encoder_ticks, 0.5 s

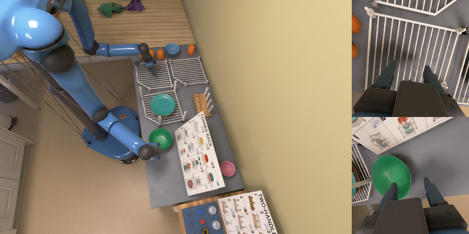R joints 44 3 91 23 -93 -38, 410 -417 900, 27 27 -92, -4 -96 -29, 64. L joints -2 -12 106 -2 -79 7, 418 210 887, 26 2 -97, 9 -100 0, 67. Torso joints 818. Base. Camera 403 -724 1997, 11 43 -90, 99 -11 7
2551,2083,3082,2304,985,1616,64,2023,1913,3249,2025,1150,2132,67,818,0,0,2048

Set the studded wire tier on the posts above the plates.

2551,2083,3082,2304,985,1617,64,2025,1918,3201,2026,1193,2131,67,818,0,0,2048
